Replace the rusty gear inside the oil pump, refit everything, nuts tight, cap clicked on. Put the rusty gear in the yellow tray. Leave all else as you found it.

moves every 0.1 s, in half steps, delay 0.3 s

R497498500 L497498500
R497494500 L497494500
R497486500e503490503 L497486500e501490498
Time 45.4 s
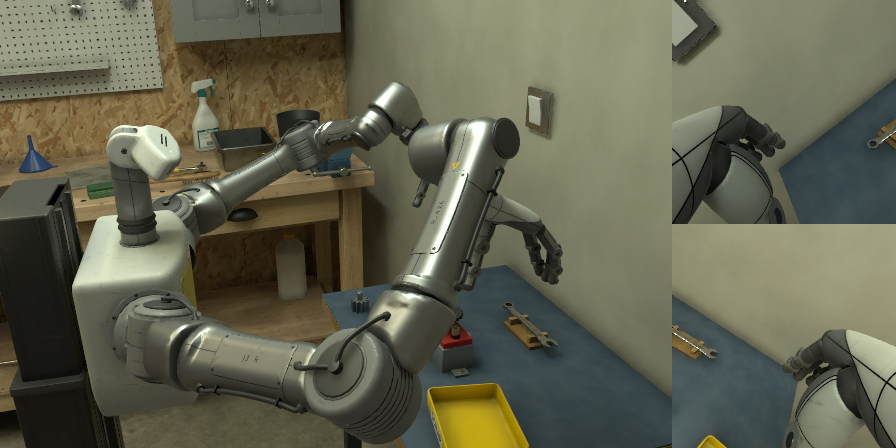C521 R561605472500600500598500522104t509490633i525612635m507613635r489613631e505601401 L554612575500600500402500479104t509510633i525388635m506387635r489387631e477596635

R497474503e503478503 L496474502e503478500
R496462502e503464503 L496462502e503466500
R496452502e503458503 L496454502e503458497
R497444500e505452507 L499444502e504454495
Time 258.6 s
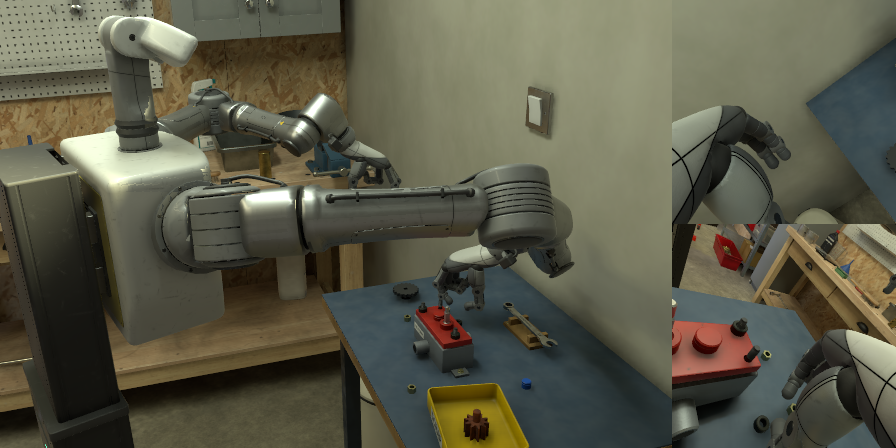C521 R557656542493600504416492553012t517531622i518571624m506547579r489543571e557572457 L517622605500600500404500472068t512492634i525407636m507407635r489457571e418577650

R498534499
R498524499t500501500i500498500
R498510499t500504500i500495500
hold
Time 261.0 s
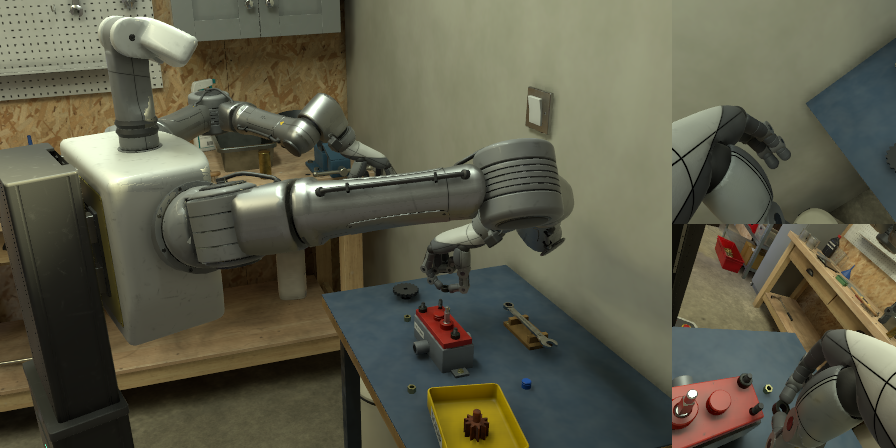C521 R548643534495600504416494553003t517537622i519564624m507548569r489545561e555561446 L517621605500600500404500472068t512492634i525407636m507407635r489457571e418577650

R497520500
R496512499
hold
hold
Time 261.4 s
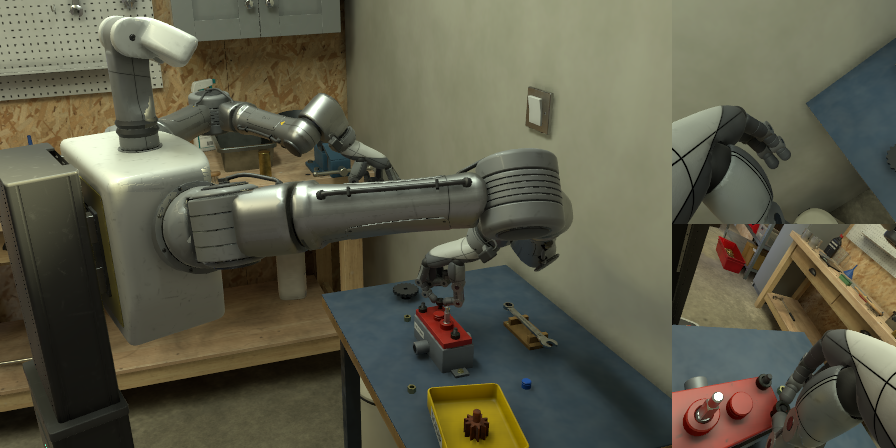C521 R546650532494600504416493553003t517537622i519564624m507548568r489546560e555565445 L517622606500600500404500472068t512492634i525407636m507407635r489457571e418577650

Rt500505499i501495498r500501500
Rt500502499i500498499
Rt500499500i500501500r500499500
Rr500499500
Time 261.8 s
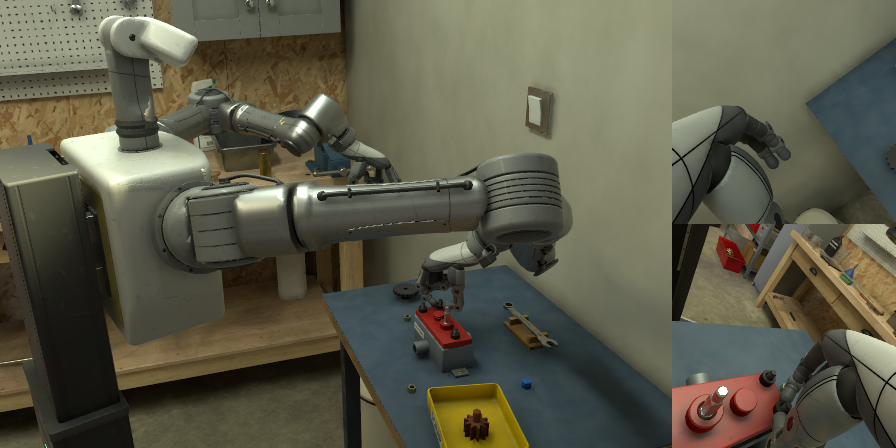C521 R546651532494600504416493553003t517537622i519564623m507548568r489546560e555565445 L517622606500600500404500472068t512492634i525407636m507407635r489457571e418577650

Rt500499500i500501500
R498498499
R498488499t500498500i500503500
R499476502t499497500
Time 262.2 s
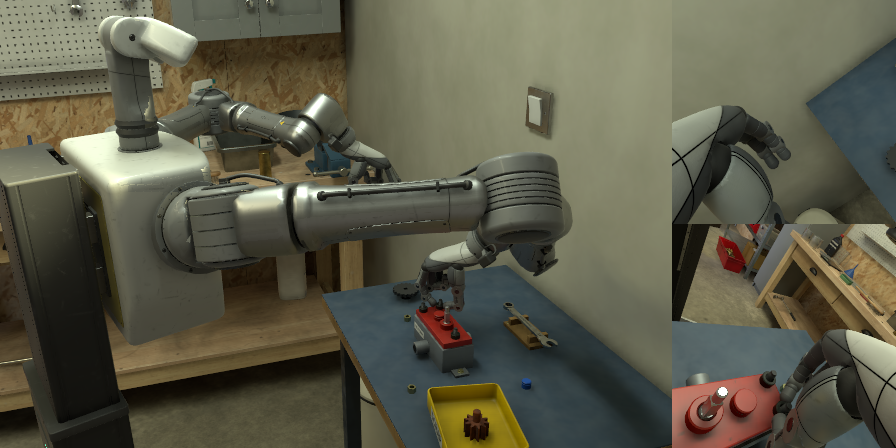C521 R546651532494600504416493553005t517535622i519565623m507548568r489545560e555565445 L517622606500600500404500472068t512492634i525407636m507407635r489457571e418577650

R502462513500496500500i500503500m500500501r500500501
R507456529500490500500t500499500m500499506r500499505
R516468558500480500500i499501500m500498508r500499507
R524488580498472499500m500499508r500499506e508514611
